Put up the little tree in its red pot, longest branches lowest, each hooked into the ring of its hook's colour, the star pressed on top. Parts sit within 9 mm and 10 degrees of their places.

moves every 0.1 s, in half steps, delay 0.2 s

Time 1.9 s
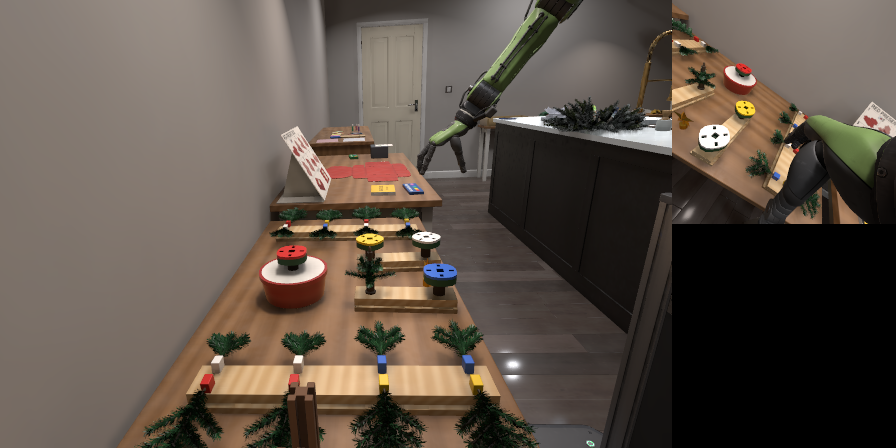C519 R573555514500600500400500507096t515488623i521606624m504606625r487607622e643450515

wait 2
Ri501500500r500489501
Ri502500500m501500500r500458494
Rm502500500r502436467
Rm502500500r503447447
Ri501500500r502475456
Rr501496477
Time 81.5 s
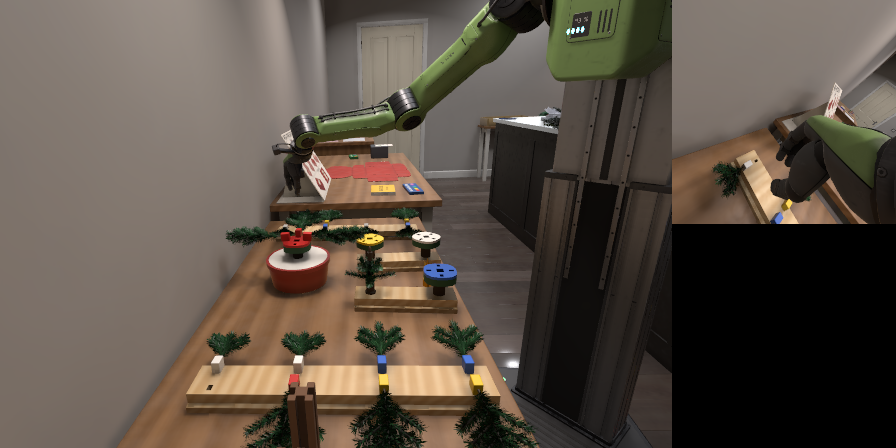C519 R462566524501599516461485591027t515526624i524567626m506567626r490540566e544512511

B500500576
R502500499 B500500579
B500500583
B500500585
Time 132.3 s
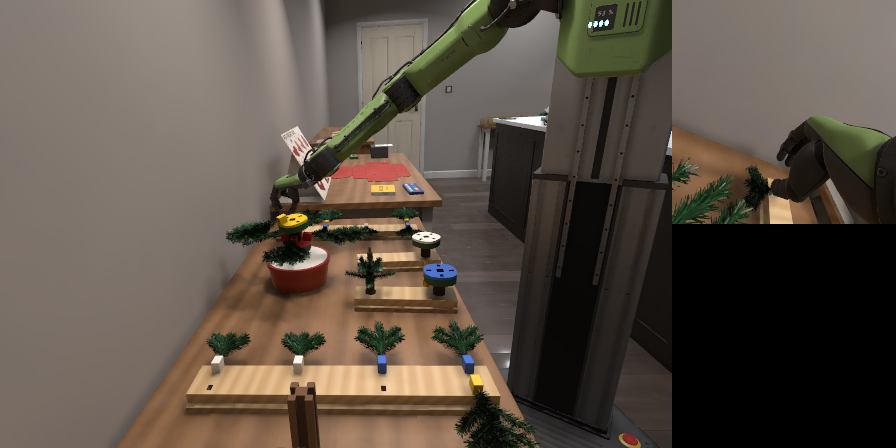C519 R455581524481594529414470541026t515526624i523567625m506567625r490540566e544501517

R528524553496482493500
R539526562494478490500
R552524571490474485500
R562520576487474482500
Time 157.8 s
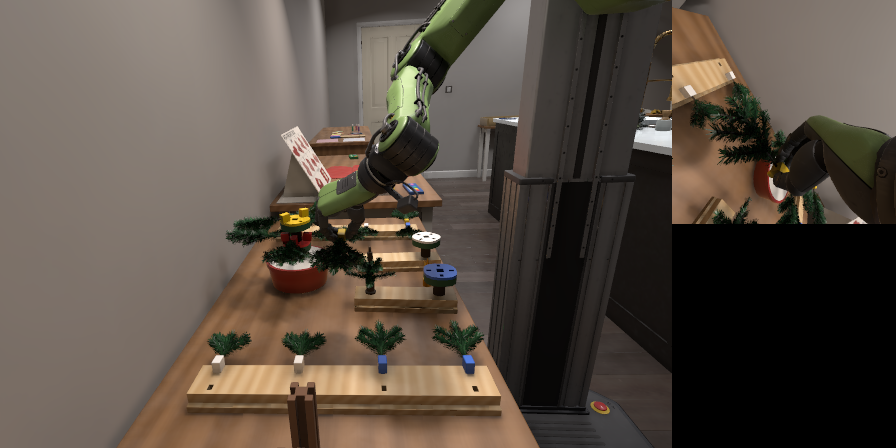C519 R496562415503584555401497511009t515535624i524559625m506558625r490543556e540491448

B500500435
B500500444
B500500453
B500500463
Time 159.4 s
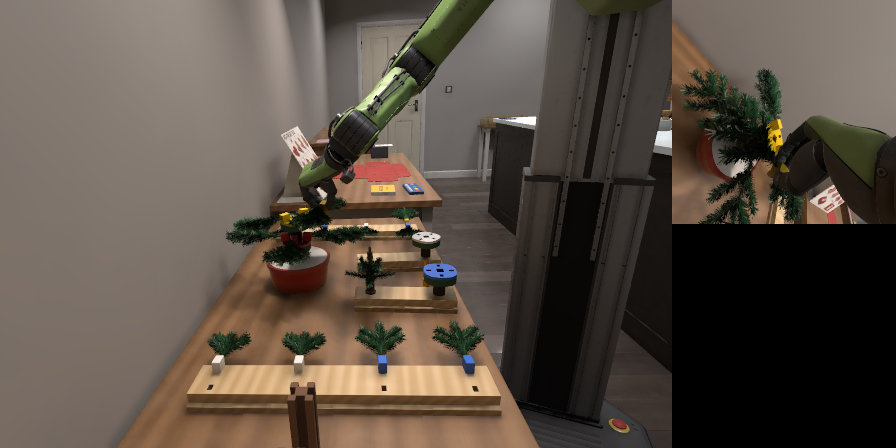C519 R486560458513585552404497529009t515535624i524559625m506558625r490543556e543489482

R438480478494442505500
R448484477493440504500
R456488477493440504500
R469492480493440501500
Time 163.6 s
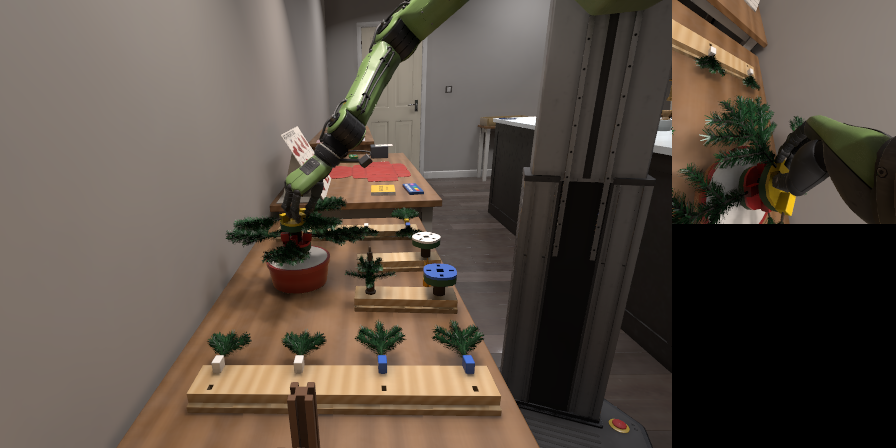C519 R474566459478593529422501437013t515532625i524561625m506560625r490543556e538469501

Rt500496500r500499505
Rr500499505
Rr500499506
R500498500
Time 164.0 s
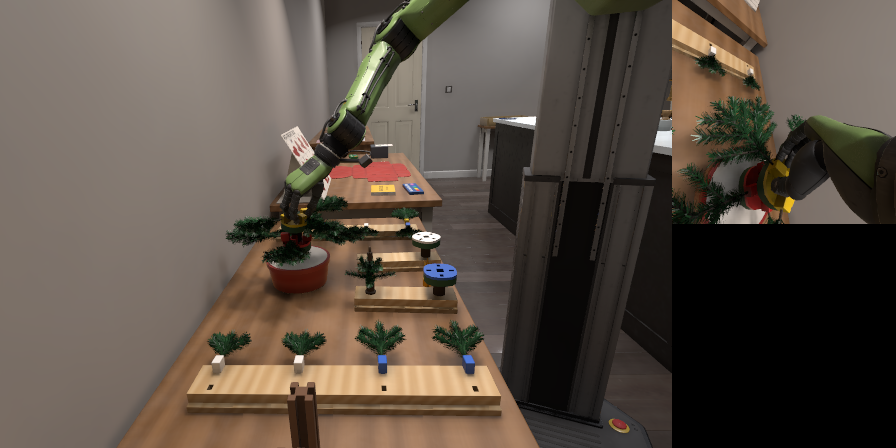C519 R474566459478593529422501437024t515527625i524566625m506566625r490542560e538469501

R500488500r500499504
R500476500
R500472503
R500472500t500499499i500502500m500501500
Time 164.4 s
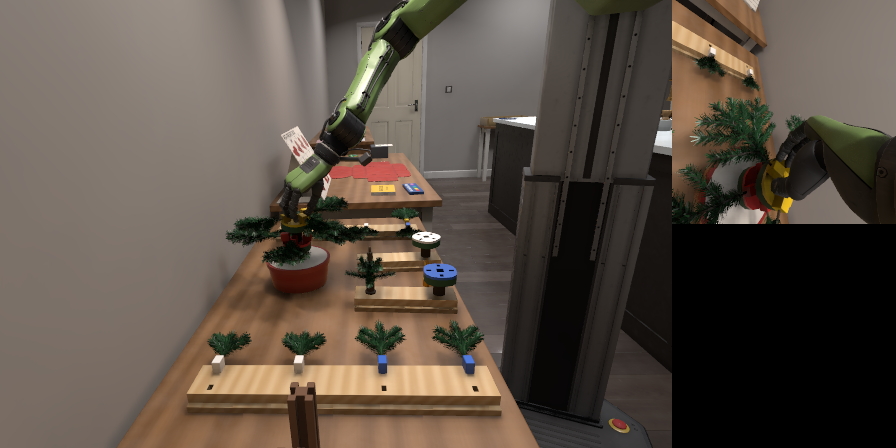C519 R474565459478593529422501437024t515527625i524566625m506566625r490540565e537468501

R491468484498498501500
R479464468494496502500i500501500
R471466459491494505500
R471470459491494505500
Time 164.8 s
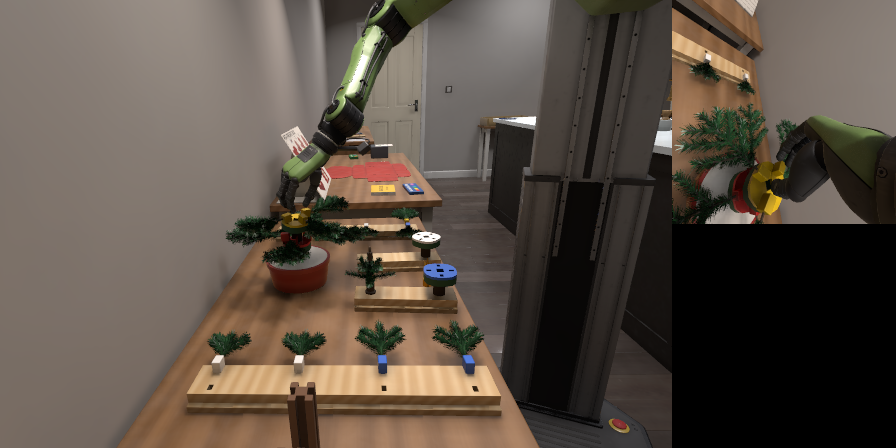C519 R473558457477593528423500436026t515526624i524568625m506567625r490540566e532460502

R481482472
R492492488498498501500
hold
R500500500
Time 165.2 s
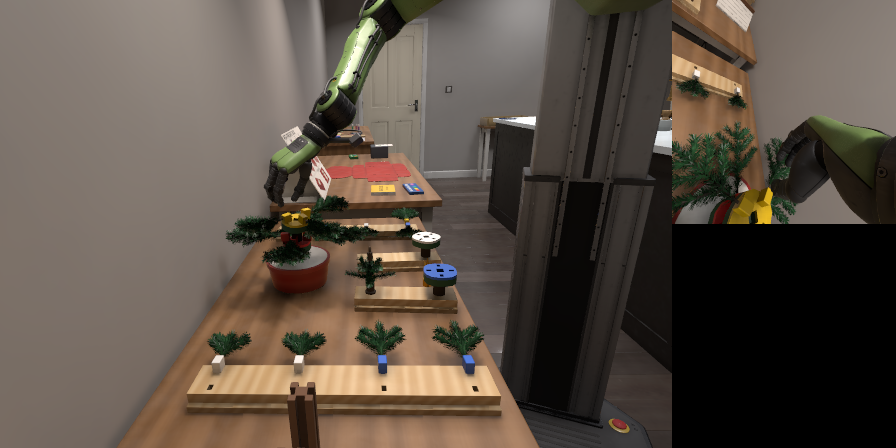C519 R468553450474594523425495434027t515526624i524567625m506567625r490540566e528457499

B500500499
B500500494
B500500484
B500500472
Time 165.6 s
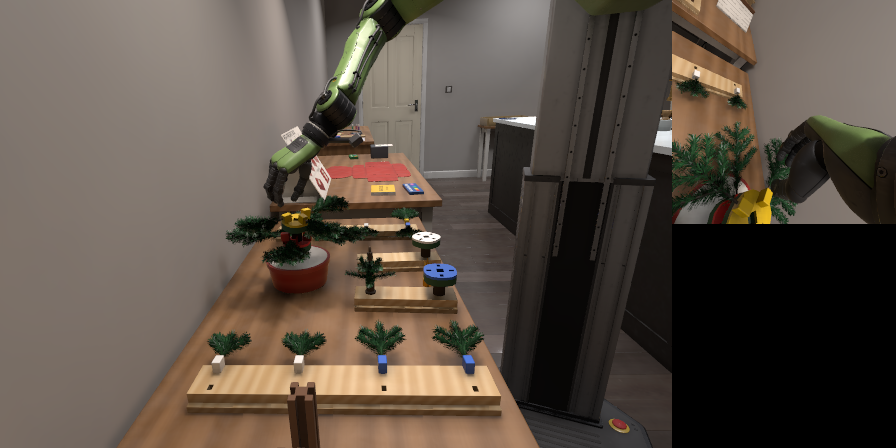C519 R468553450474594523425495434027t515526624i524567625m506567625r490540566e529458499

R501500504 B500500460
B500500450
R500500503 B500500442
B500500434
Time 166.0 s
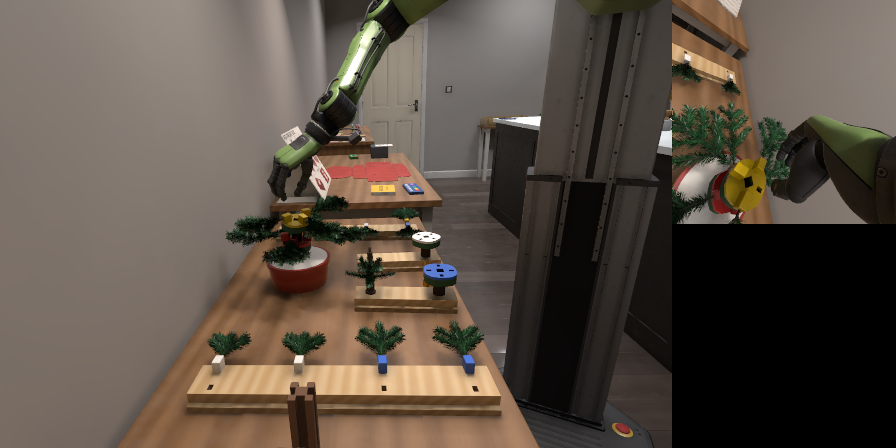C519 R468554466476594525420495441027t515526624i524567625m506567625r490540566e532457507

B500500427
R501498502 B500500423
B500500420
B500500419
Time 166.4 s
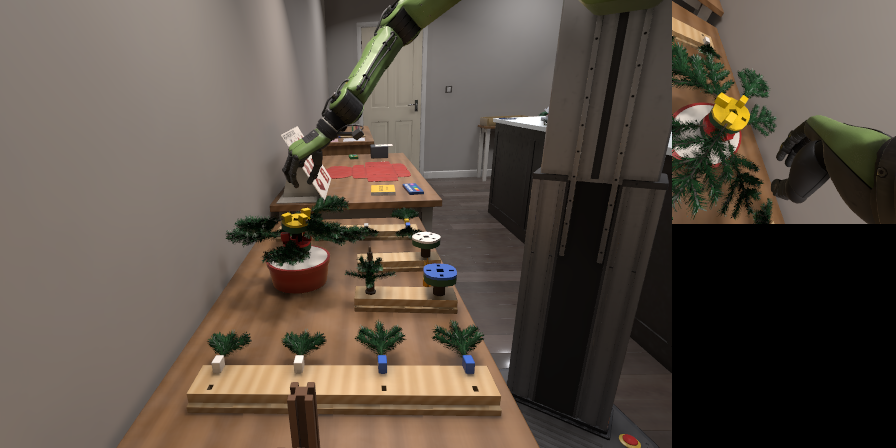C519 R475554499481594530410495458027t515526624i524567625m506567625r490540566e545457526

B500500418
B500500421
B500500425
B500500430
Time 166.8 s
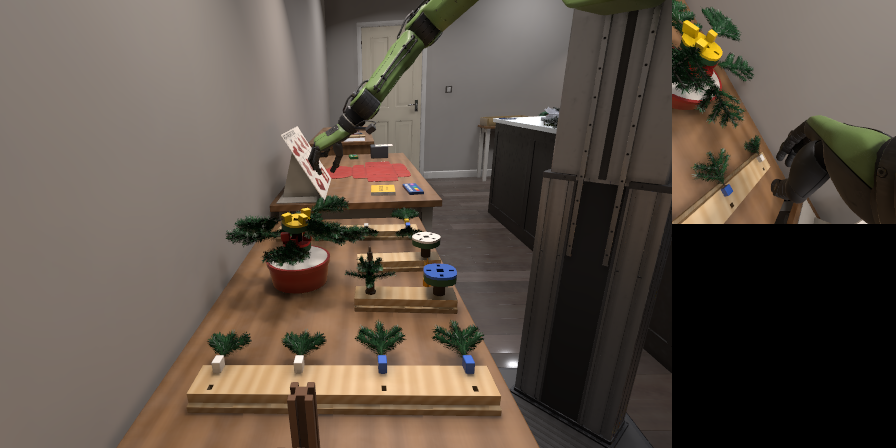C519 R491553536489594533402495480027t515526624i524567625m506567625r490540566e565457545

B500500437
R499500498 B500500446
B500500456
B500500466
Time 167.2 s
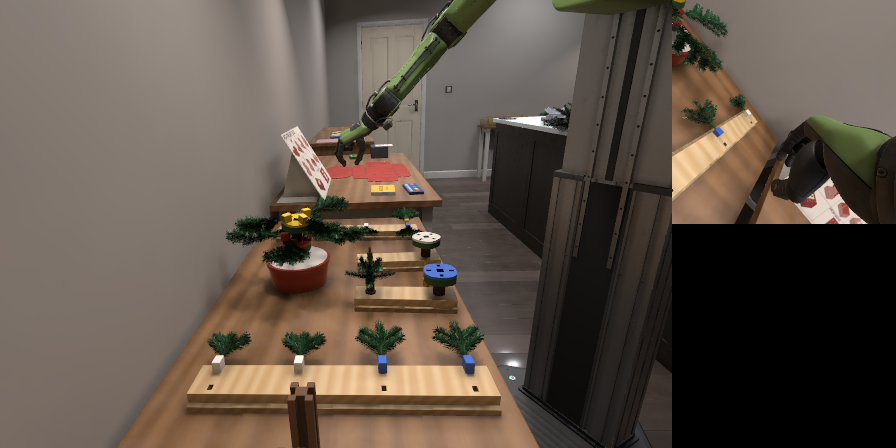C519 R511553564496594534400495500027t515526624i524567625m506567625r490540566e586457559

R499500496 B500500477
B500500488
R497498497
hold
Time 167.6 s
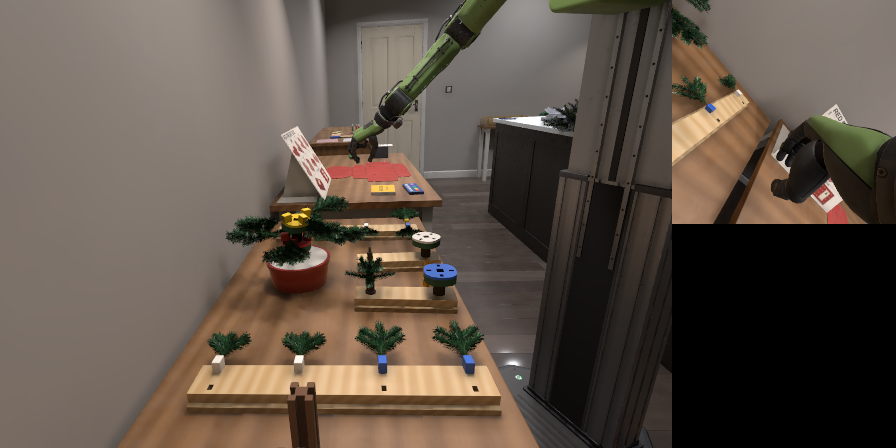C519 R522554574498594535401495509027t515526624i524567625m506567625r490540566e598457563

hold
hold
hold
R514518495494500500500
R529538491489498499500
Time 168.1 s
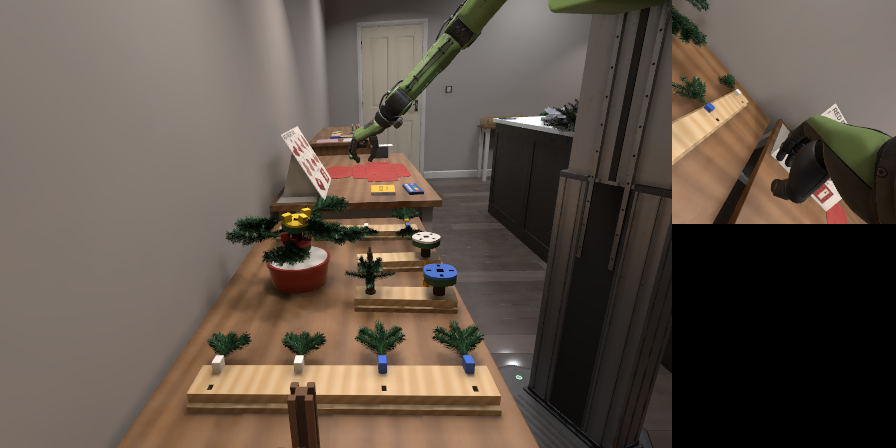C519 R521553574498594535401495509027t515526624i524567625m506567625r490540566e599457563

R541554483483498499500
R548560479480498499500
R554566471479500500500
R560572463477500501500
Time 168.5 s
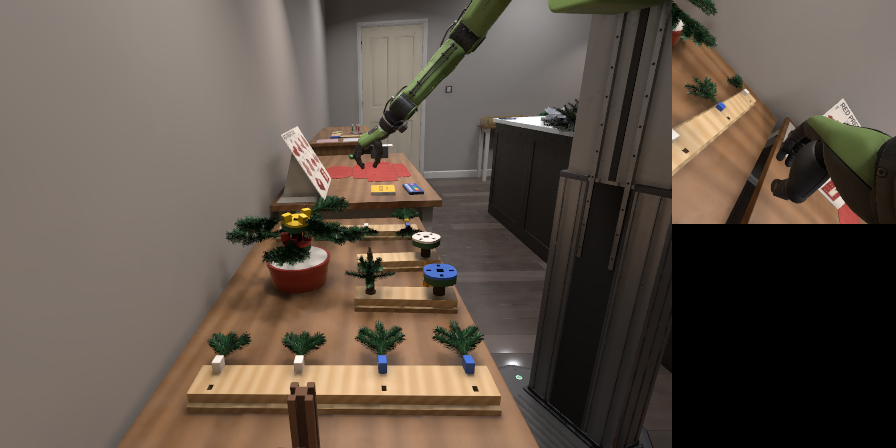C519 R526560572499596528400496508027t515526624i524567625m506567625r490540566e603462562

R562572456477498501500
R561568451477498501500
R559564448479500503500
R557560447481500503500
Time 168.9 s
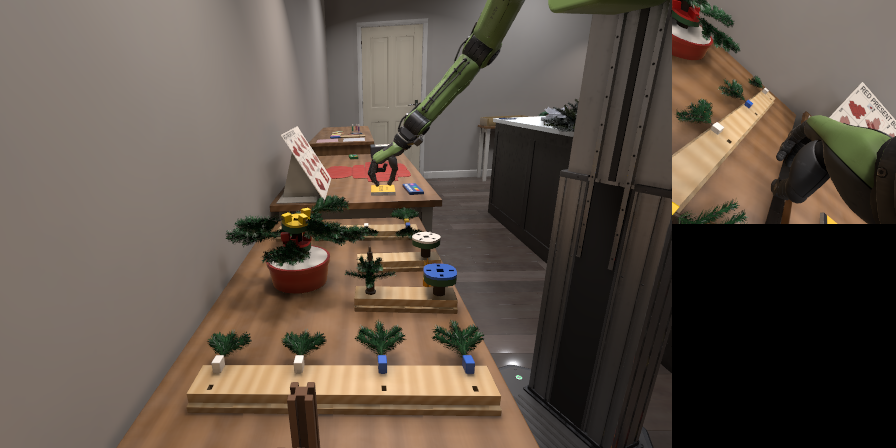C519 R539575564498599512400497508027t515526624i524567625m506567625r490540566e612473556

R551554452486502502500
R541544459490502501500
R532536469496502498500
R524528476
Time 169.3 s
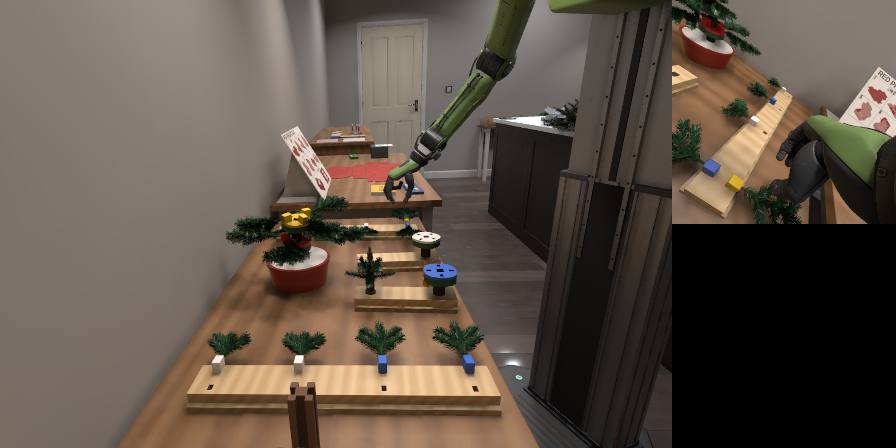C519 R550588553496600499400496509027t515526624i524567625m506567625r490540566e620483547

R512516487499502498500
hold
hold
hold
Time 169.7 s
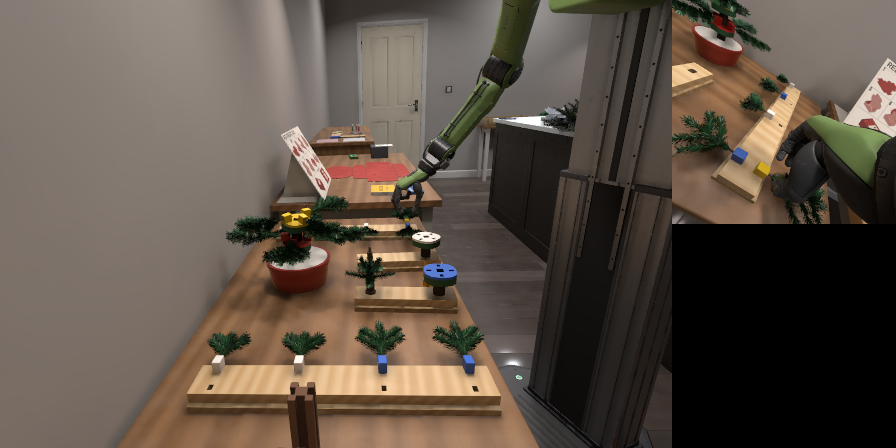C519 R555594548497600497401497510027t515526624i524567625m506567625r490540566e622488542

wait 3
R497504487
R493512477503498500500
R493522474
R497528479
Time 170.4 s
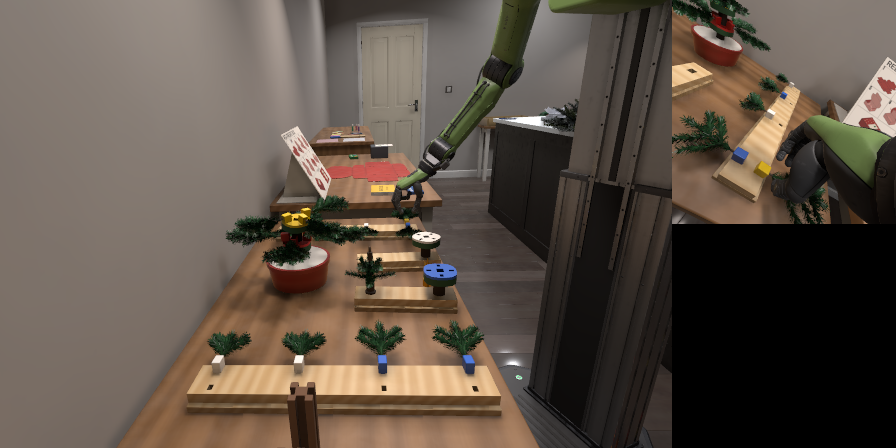C519 R555594547497600496401498510027t515526624i524567625m506567625r490540566e622488542

R499528487
R499522496501502502500
R502514499
R499504498500500500500
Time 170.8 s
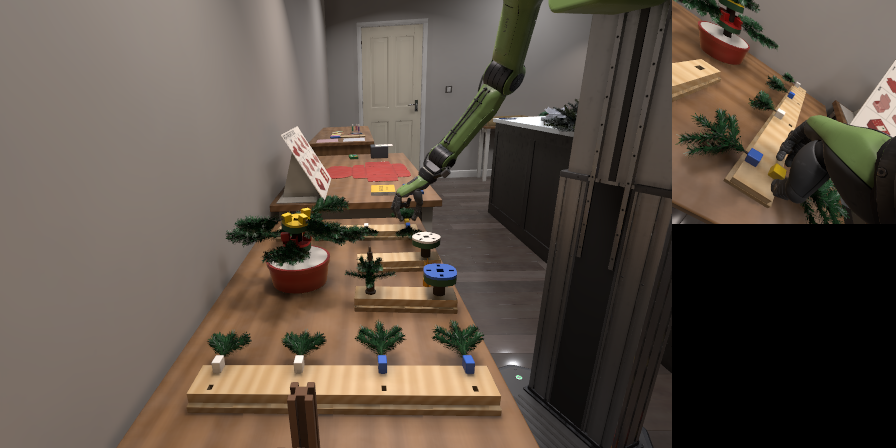C519 R554600543497600498401497510027t515526624i524567625m506567625r490540566e621493536

hold
Rt500503500i500496500m500496500
Rt500504500i500495500m500495500
Ri500495500m500495500
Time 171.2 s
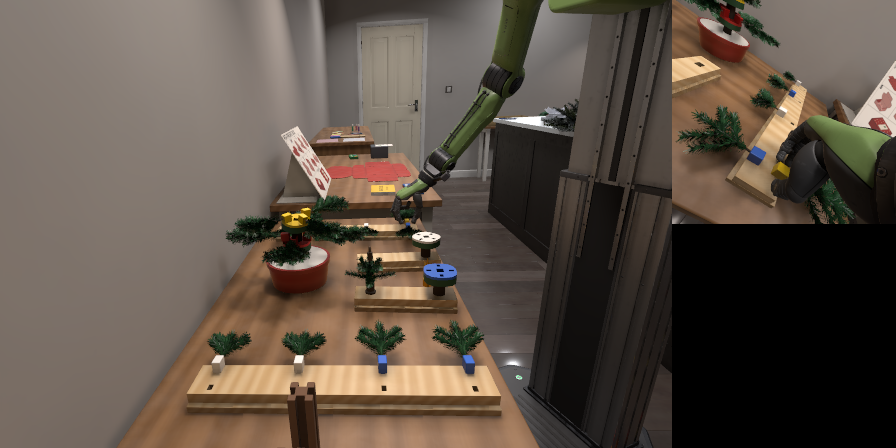C519 R554601543497600498401497510027t515526624i524567625m506567625r490540566e620494535

Rt500503500i500495500m500495500
Rt500503500i500495500m500495500
Rt500503500i500495500m500495500
Rt500503501i500495500m500494500
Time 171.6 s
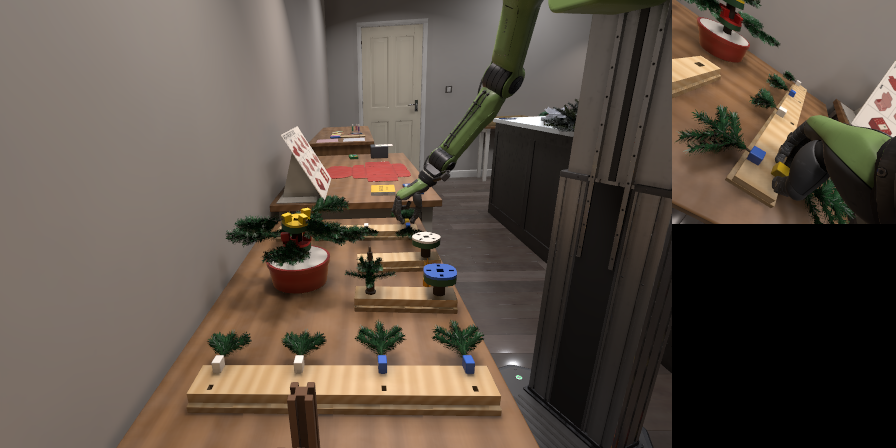C519 R554601543497600498401497510016t515530624i524561625m506561626r490540566e620494535

Rt500501501i500499500m500499500
Rt501506498i499496498m500497498r500500499
Rt501514495i498493497m500494496r500500497
R503500500t502520492i498490496m499490495
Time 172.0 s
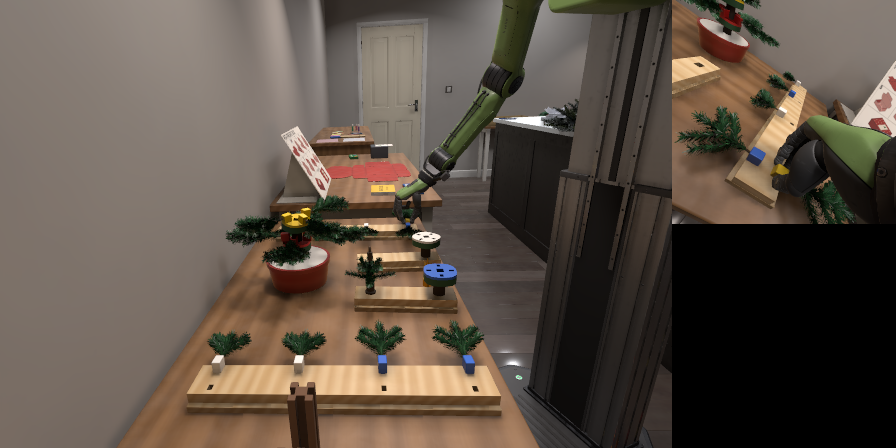C519 R553601543496600498401497510012t515531625i524558626m506558626r490540566e620494535

R502492499t502518493r500500497
R502484499t502518494i498489497m499489496r500500497
R502480499i498489496m500489495
R500480500499500498500r500500497
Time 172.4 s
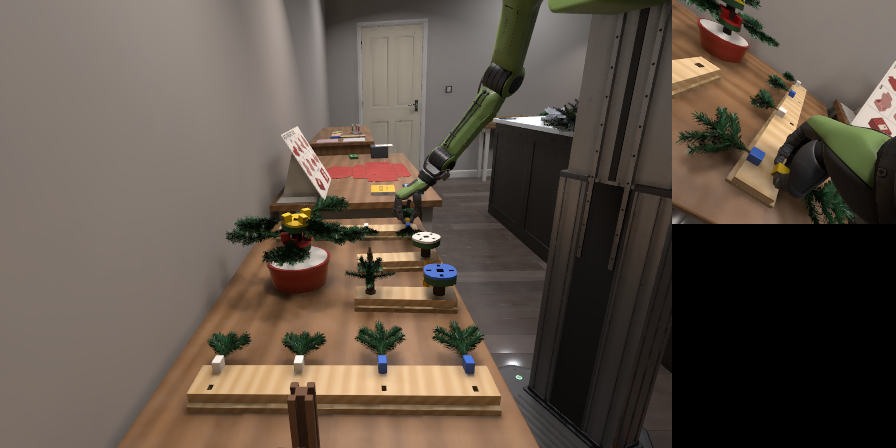C519 R554600543497600498401497510009t515534624i524558625m506558625r490540562e620494535

R500478500i498490496r500501497
R498474501499498498500
R491464505500496500500t502519493i498491497m499491496r500501497
R481454512501496502500
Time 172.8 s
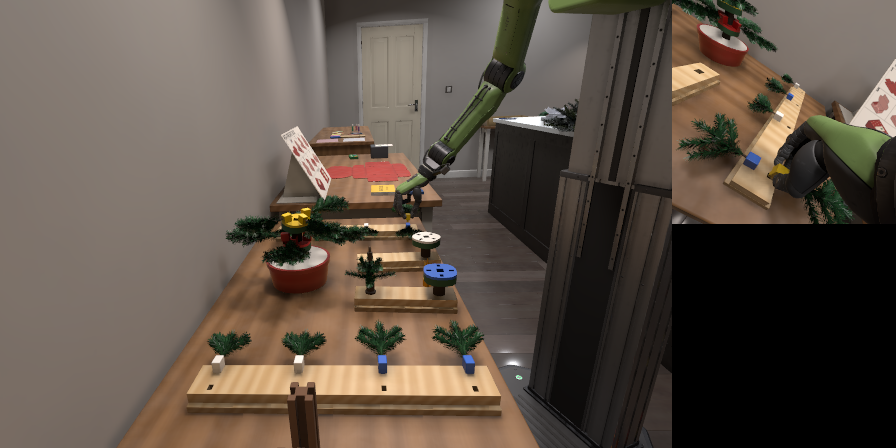C519 R554596543498600497401498510009t515533624i524556625m507557625r490541559e622491539

R463442522503494503500
R449434529505490506500m499490495r500501499
R436428533507486508500
R427424532509484508500
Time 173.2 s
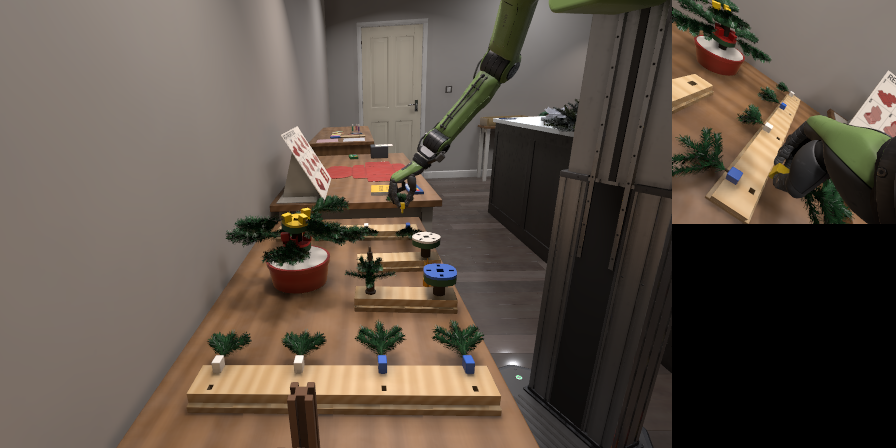C519 R548586546496600498400496506009t515533624i524557626m507557626r490542556e622484546

R423420531509484508500
R424420532511484506500
R427420535514486504500
R432422541514488501500
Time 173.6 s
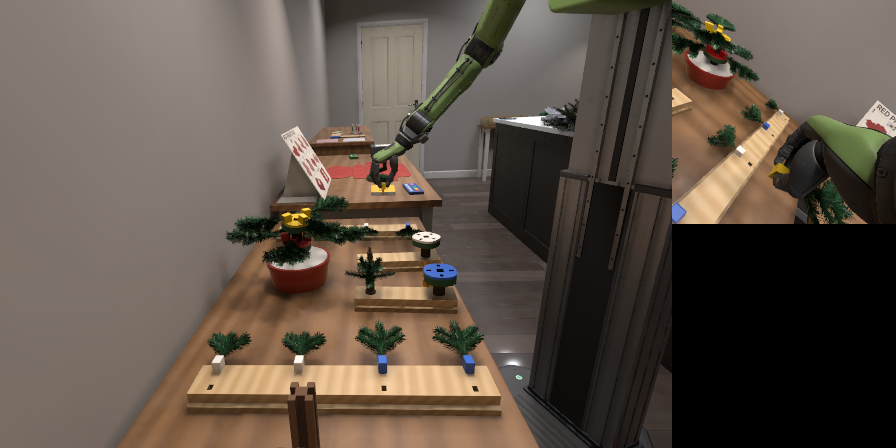C519 R533569553491600504401491494009t515533624i524557626m507557626r490543556e613472557

R451434562519496497500
R468448582520504493500
R487462591522512491500
R499472589520516493500
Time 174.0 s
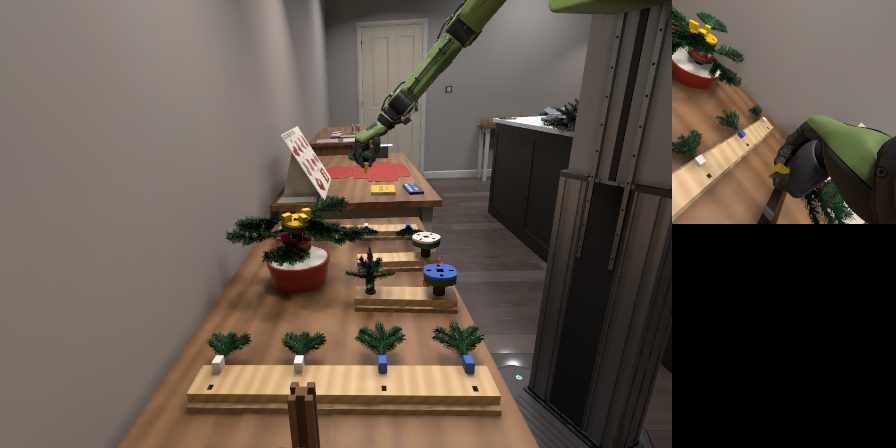C519 R521555565492598515401494487009t515533624i524557626m507557626r490543556e600456564

R505480578519516494500
R506486561514512495500
R503490534509506498500
hold
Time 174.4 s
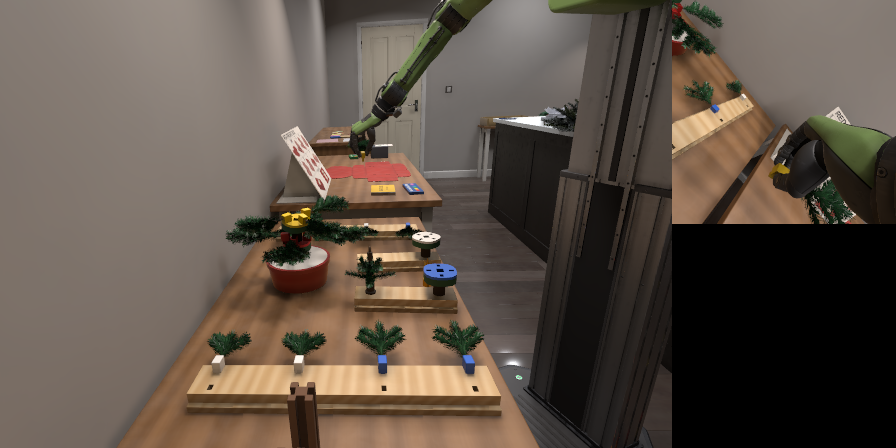C519 R521549583499596529400500497009t515533624i524557626m507557626r490543556e592446566

hold
hold
R500500500 B500500502
B500500510
B500500522
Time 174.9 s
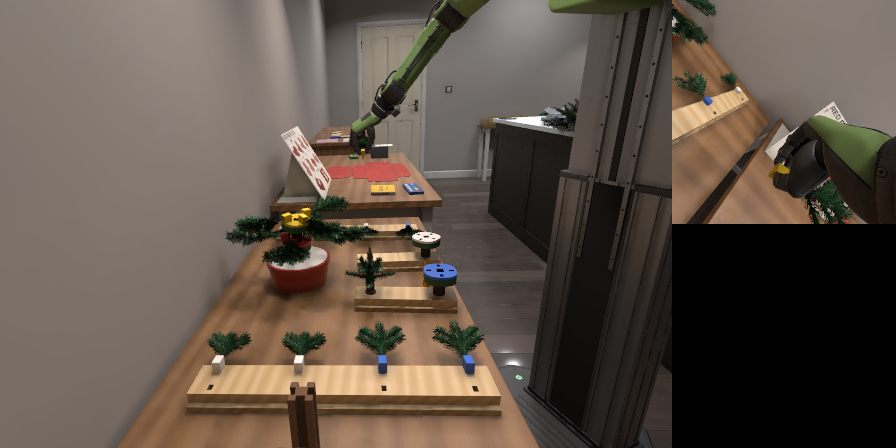C519 R521548586500595531400501499009t515533624i524557626m507557626r490543556e591445566

R497500497 B500500535
B500500546
R498498494 B500500556
B500500564
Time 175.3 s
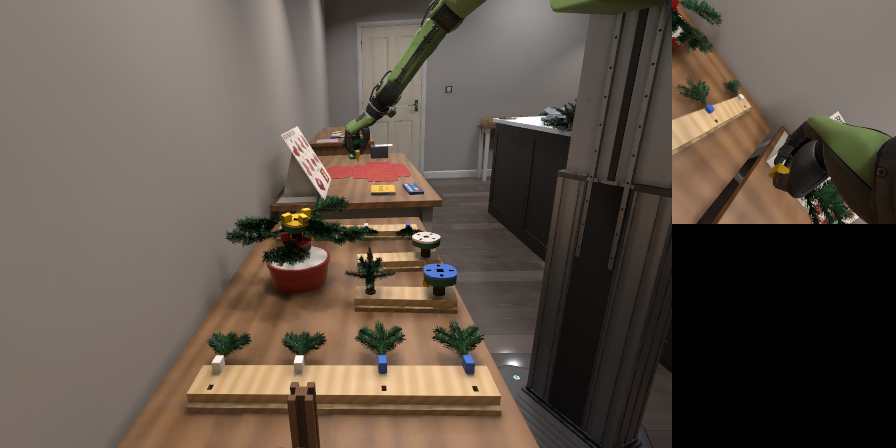C519 R514548579498595531400500493009t515533624i524557626m507557626r490543556e585445563

B500500571
B500500575
B500500580
B500500581
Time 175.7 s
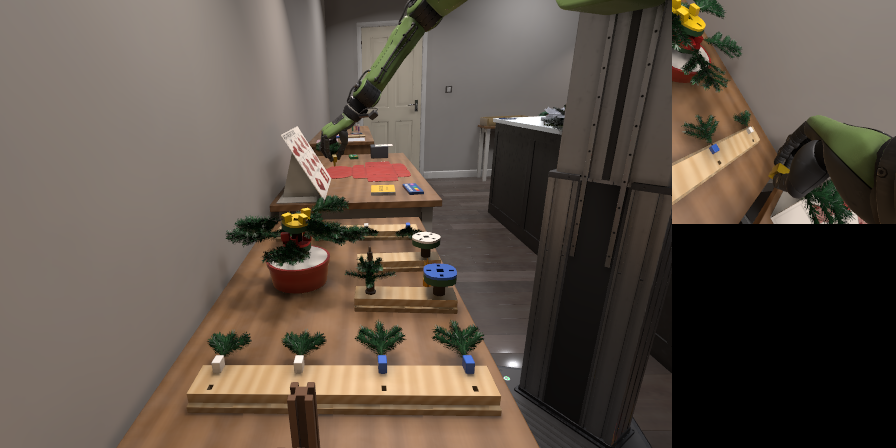C519 R492548554493595530403500475009t515533624i524557626m507557626r490543556e565445552

R500500497 B500500581
B500500579
B500500574
B500500570
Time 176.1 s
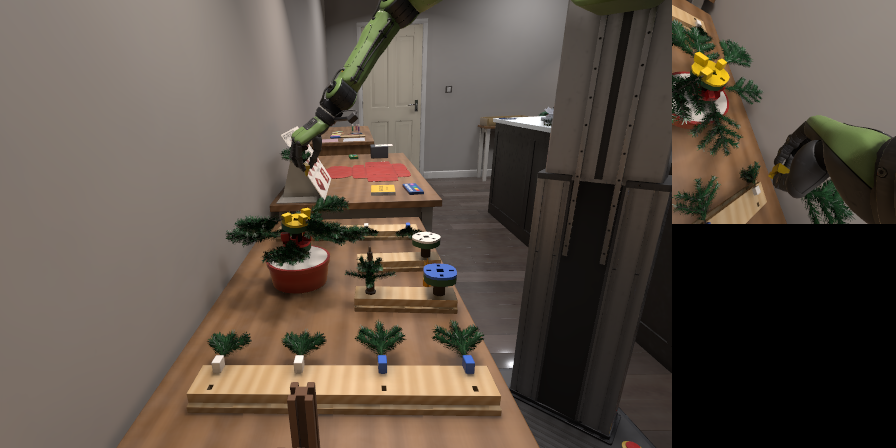C519 R472548517486595528412500453009t515533624i524557626m507557626r490543556e543445532

B500500562
B500500553
R500500503 B500500543
B500500532
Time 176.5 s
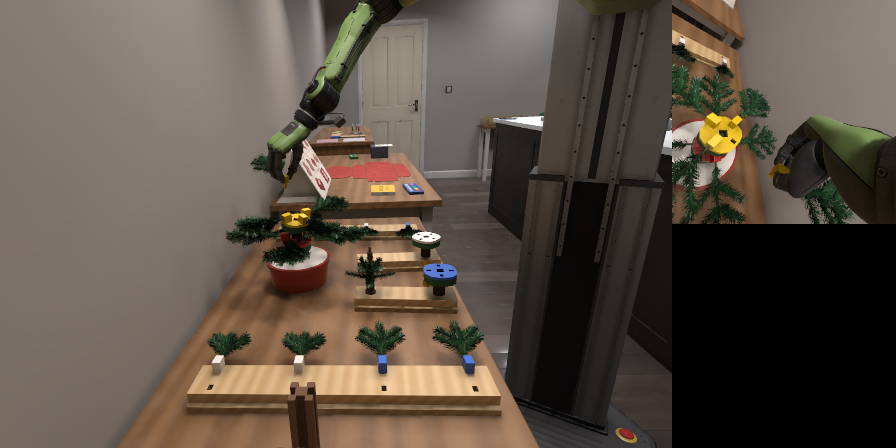C519 R462548482481595524423500436009t515533624i524557626m507557626r490543556e528445511

B500500520
R500500503
hold
hold
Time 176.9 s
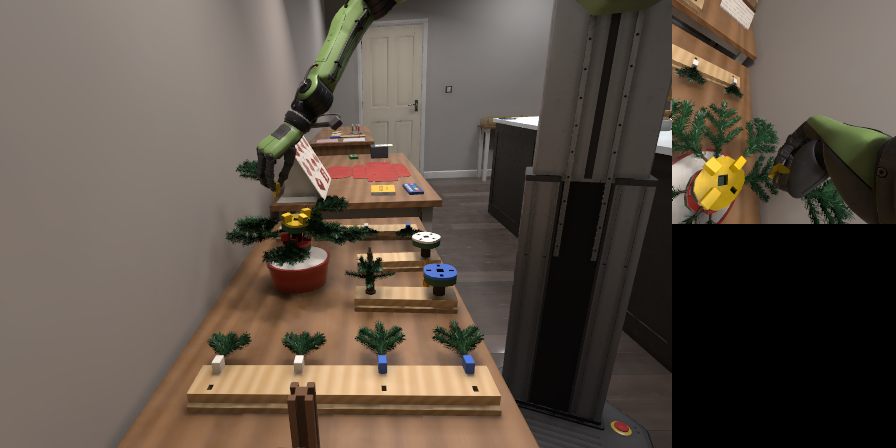C519 R459548464478595522430501429009t515533624i524557626m507557626r490543556e523445499

hold
hold
hold
R500504500
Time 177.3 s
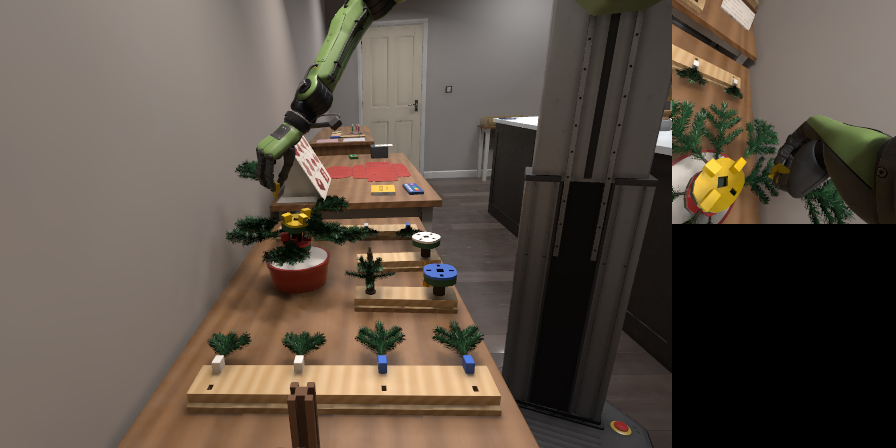C519 R459548465478595522430500429009t515533624i524557626m507557626r490543556e523445499

R500516500e500516500
R500530500e500530500
R500532500e500532500
R499524498e500524500
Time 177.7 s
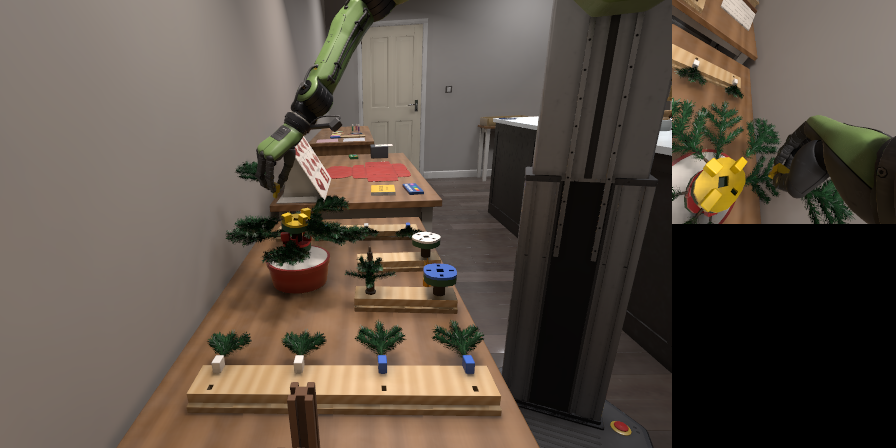C519 R459550465478595522430500429009t515533624i524557626m507557626r490543556e523446499

Re500508500
R502500499
hold
hold
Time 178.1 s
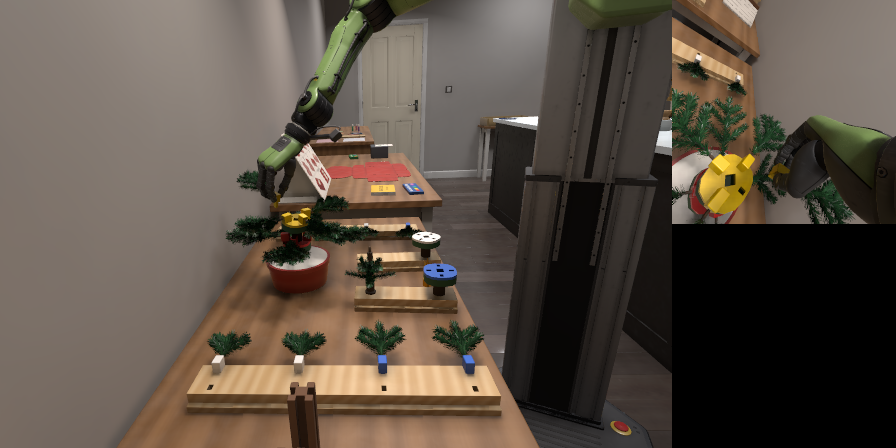C519 R459555465478595522430500429009t515533624i524557626m507557626r490543556e523451499

hold
R502504509491508492500
R506506516482514486500
R516512518484514485500
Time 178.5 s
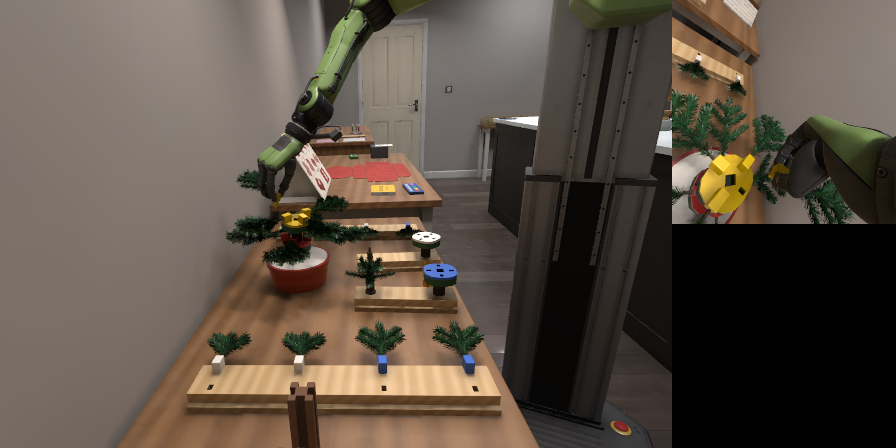C519 R459554465478595522430501429009t515533624i524557626m507557626r490543556e523451499

R523514511489512488500
R518510505495508491500t503518494i498490496r500501500
hold
R502500499
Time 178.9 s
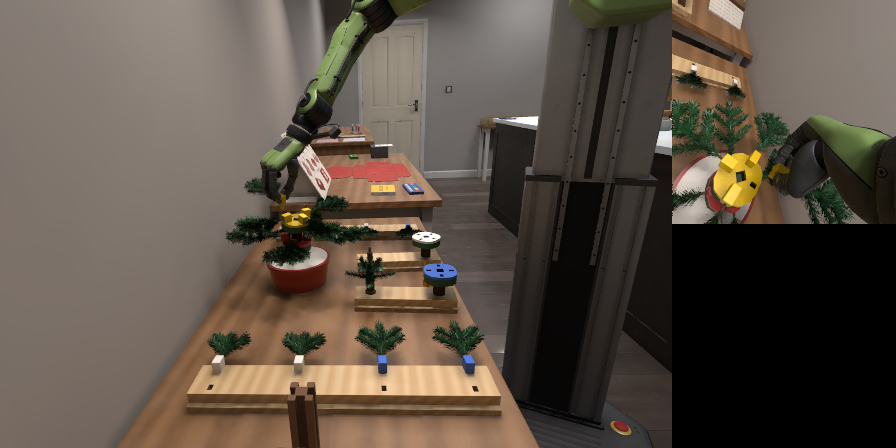C519 R463557467489599513423500436009t515533624i524557626m507557626r490543556e524452501

hold
hold
hold
hold
